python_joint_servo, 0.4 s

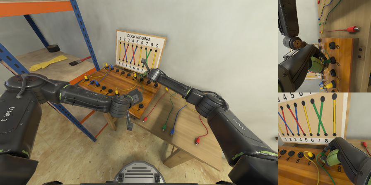R joints 69 18 -72 72 25 -55 115, 703 -27 91, 41 59 -70, 81 -59 -1, 2, tips 16 34 124, 16 59 125, 7 45 62, -10 43 56, -22 42 51. L joints 90 29 -107 126 22 -73 34, 470 40 90, 65 33 -68, -44 90 2, 1, tips 16 -36 124, 17 -60 125, 7 -45 63, -10 -43 56, -22 -42 51. Torso joints 415. Base. Head 0 46. Camera 102 -1 526, 70 0 -72, 0 -100 0
right.servo_j([1.198, 0.315, -1.258, 1.256, 0.432, -0.957, 2.009])
right.gripper.move(0.002)
right.move_thumb(0.016, 0.034, 0.124)
right.move_index(0.016, 0.059, 0.125)
right.move_middle(0.007, 0.045, 0.062)
right.move_ring(-0.010, 0.043, 0.056)
right.move_little(-0.022, 0.042, 0.051)
left.servo_j([1.579, 0.513, -1.869, 2.205, 0.379, -1.275, 0.595])
left.gripper.move(0.001)
left.move_thumb(0.016, -0.036, 0.124)
left.move_index(0.017, -0.060, 0.125)
left.move_middle(0.007, -0.045, 0.063)
left.move_ring(-0.010, -0.043, 0.056)
left.move_little(-0.022, -0.042, 0.051)
torso.move(0.415)
base.move(0.000, 0.000, 0.000)
head.move(-0.001, 0.800)

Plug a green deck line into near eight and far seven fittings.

right.servo_j([1.193, 0.277, -1.281, 1.237, 0.365, -1.035, 2.117])
right.gripper.move(0.000)
right.move_thumb(0.017, 0.063, 0.111)
right.move_index(0.022, 0.029, 0.110)
right.move_ring(-0.011, 0.042, 0.056)
left.servo_j([1.570, 0.516, -1.878, 2.195, 0.378, -1.265, 0.594])
left.gripper.move(0.000)
left.move_thumb(0.020, -0.063, 0.112)
left.move_index(0.021, -0.032, 0.112)
left.move_little(-0.021, -0.042, 0.051)
